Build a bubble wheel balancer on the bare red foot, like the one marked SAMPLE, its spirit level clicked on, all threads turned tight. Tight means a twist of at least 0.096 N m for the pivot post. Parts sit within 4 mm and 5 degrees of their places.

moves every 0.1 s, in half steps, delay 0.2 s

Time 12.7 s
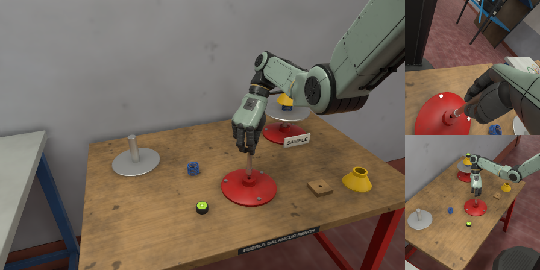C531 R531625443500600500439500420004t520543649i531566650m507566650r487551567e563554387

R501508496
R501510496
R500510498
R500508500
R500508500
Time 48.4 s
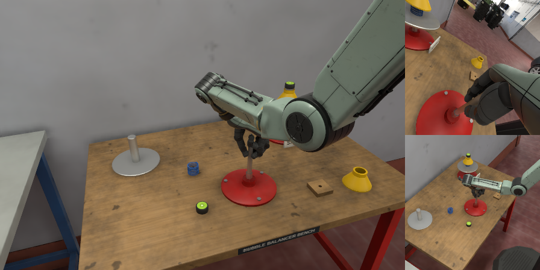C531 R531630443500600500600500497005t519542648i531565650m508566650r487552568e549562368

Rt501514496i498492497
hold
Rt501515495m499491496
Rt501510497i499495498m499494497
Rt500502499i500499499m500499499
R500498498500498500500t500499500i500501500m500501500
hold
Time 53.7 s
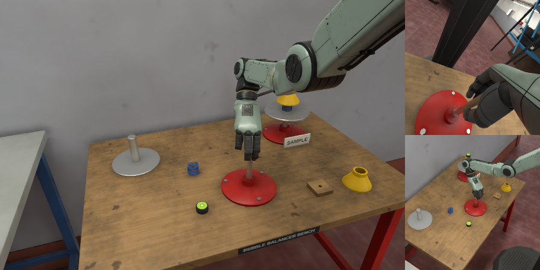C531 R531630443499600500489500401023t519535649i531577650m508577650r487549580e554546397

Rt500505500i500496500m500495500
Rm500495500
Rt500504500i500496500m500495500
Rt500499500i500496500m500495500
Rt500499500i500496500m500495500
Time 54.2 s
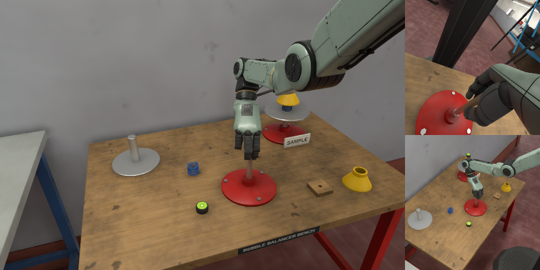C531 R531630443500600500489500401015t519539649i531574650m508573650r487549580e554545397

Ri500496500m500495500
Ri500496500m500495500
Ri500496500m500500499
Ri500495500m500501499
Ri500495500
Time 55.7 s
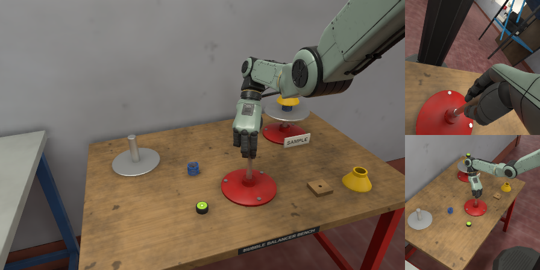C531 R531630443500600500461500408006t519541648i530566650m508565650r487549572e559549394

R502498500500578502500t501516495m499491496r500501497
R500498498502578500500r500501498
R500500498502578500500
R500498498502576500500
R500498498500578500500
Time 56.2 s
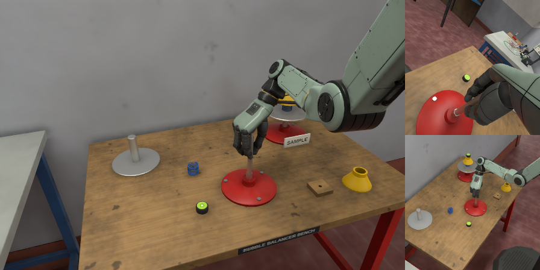C531 R531630443500600500409500458005t519541648i531565650m508565650r487551568e568561376

R500500498500578500500
R500500498502578500500
R500498498502576500500
R500498498502570498500
R500500498502564498500
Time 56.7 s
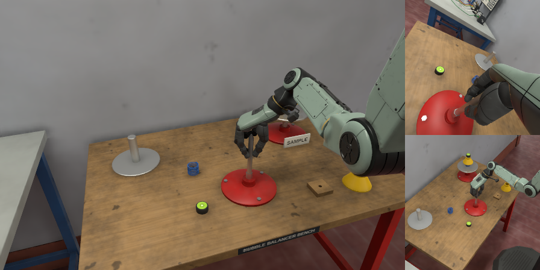C531 R531630443500600499405500531005t519541648i531565650m508565650r487551568e572570354

R500498498502560500500
R500498498502556500500
R500498498502554498500
R500498498500552498500
R500498500500550498500
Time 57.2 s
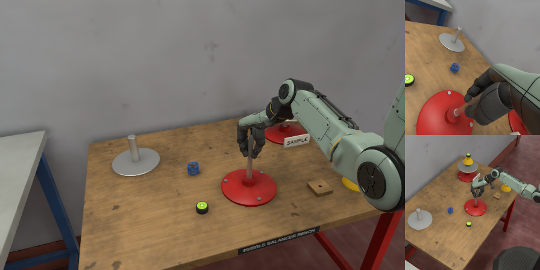C531 R531630443499600500440500580005t519541648i531565650m508565650r487551568e573572338

R500498500500548498500m500490495
R500498498500550498500
R500498498500552498500
R498498498500552498500
R498498498500554498500
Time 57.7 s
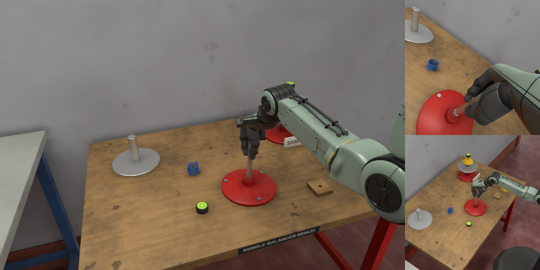C531 R531630443500600500485500599005t519542648i531565650m508566650r487551568e573572334

R498498500500556498500
R500498500498560498500
R500498500498566500500
R498498500498570500500
R498498500498574498500
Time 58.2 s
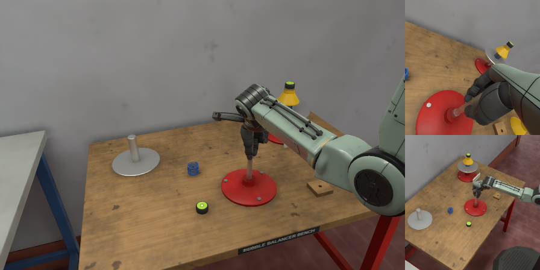C531 R531630443500600500538500593005t519541648i531565650m509566650r487551568e569572340

R498498500498576498500
R498498500498578500500
R500498500498578500500
R500498500498576500500
R498498500498574500500
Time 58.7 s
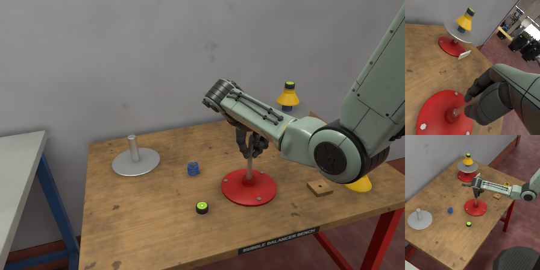C531 R531630443500600500589500545005t519541648i531565650m509566650r487551568e556568356

R500498500498560500500
R500498500498542500500
R500496500498522500500t501515495i498494497m499489494
hold
Rt500510497i498496498m499492495r500501500
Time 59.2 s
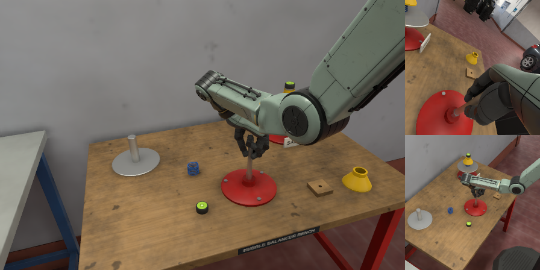C531 R531630443500600500599500487005t519541648i531565650m509565650r487551568e547560372

R500496500500500500500i498496499
hold
Rt500507498i499497499m499494497
Rt500502499i500499499m500498499
Rt500499500i500500499m501500500
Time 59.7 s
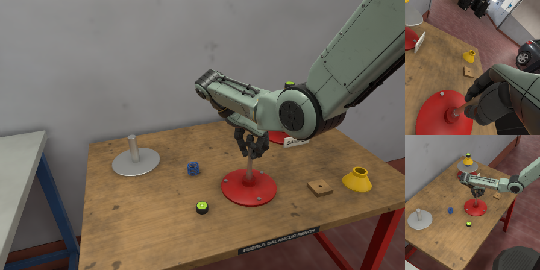C531 R531630443500600500599500484005t519541648i531566650m508566649r487552568e546559373

R500498498500498500500i500501500m501501500
Rm500501500
R500498500500494500500t500499500i500501500m500501500
R500500500500484500500t500497500i500503500m500503500
R500500500500466500500t500493500i500509500m500510500r500498504
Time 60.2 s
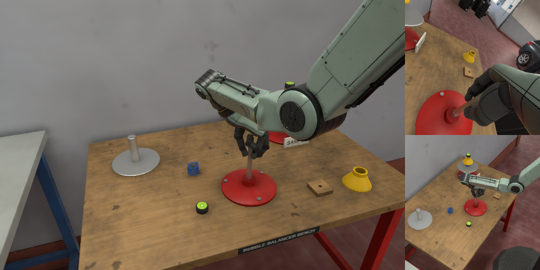C531 R531629443500600500599500485009t519539649i531568650m509567650r487552568e547559373

R500500500500450500500t500495500m499512499r500499506
R500500498500436500500t500498500m499508500r500499506
R500500498500428500500t500501500m500502500r500499506
R500502498502426500500t500502500m500498500r500498505
R500502500502426500500m500498500r500498505
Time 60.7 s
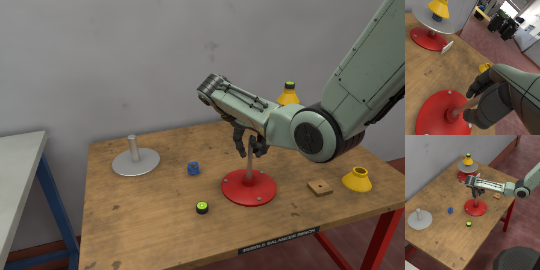C531 R531629443500600499596500529025t519533649i531577650m508579650r487550574e551564363

R500500498502424500500
R500500498502424502500
R502502498502428502500
R502500500502432500500
R500500500502436500500
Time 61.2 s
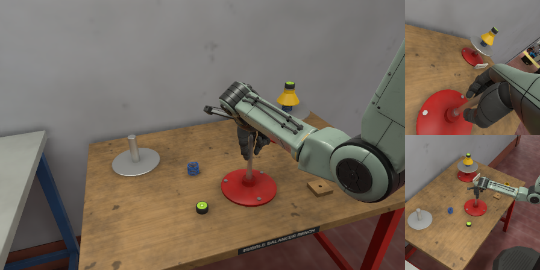C531 R531629443501600499553500585023t519535649i531577650m508577650r487548580e564571345

R500502500502442502500
R500502500500446502500
R500500500500448502500
R502500500502450502500
R502500500502450502500
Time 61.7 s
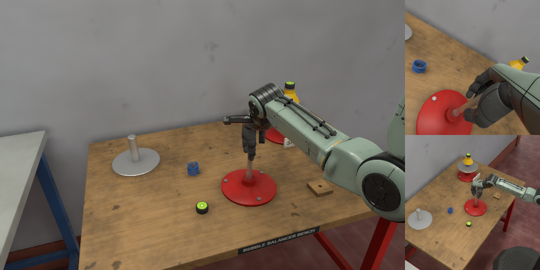C531 R531629443501600500498500600023t519535649i531577650m508577650r487548580e572572336

R500500500500450502500
R500500500500450500500
R500500500500450500500
R500500500500448500500
R502500500500444500500
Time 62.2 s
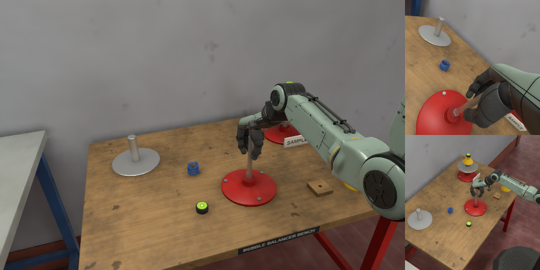C531 R531629443501600501452500588023t519535649i531577650m508577650r487548580e573572335

R502500500498442502500
R500500500498438502500
R500500502500434500500
R500502500498430500500
R500502500498426500500
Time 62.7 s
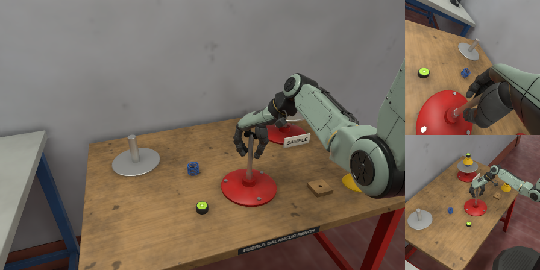C531 R531629443500600501413499549023t519535649i531577650m508577650r487548580e572571345

R500500500498426500500
R502498500498424500500
R502500500498424498500
R500500500498424498500
R500500500498424498500
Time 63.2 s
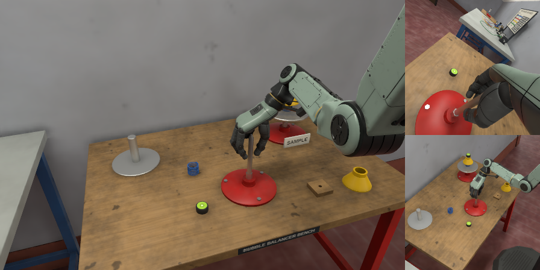C531 R531630443499600502401499488023t519535649i531577650m508577650r487548580e571566366

R500498500498424498500
R500498500498424498500
R500498498498426498500
R500500498498426498500
R500500500499428496500
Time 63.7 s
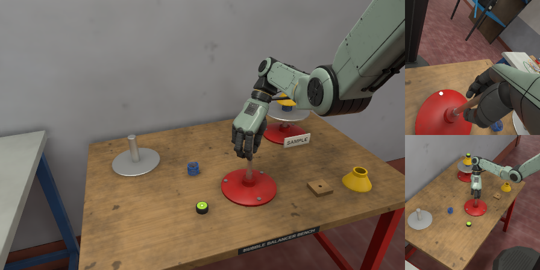C531 R531630444498600501439500421023t519535649i531577650m508577650r487548580e564555386

R500498500499442496500
R500498498498458498500
R500498498500478498500
hold
R500500500
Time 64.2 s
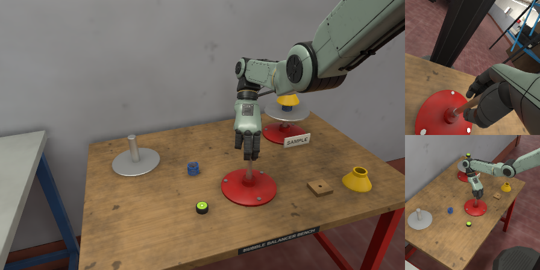C531 R531630443499600500488500401023t519535649i531577650m508577650r487548580e555546396

hold
hold
Rt500502500i500498500m500498500
Rt500504500i500495500m500495500
Rt500504500
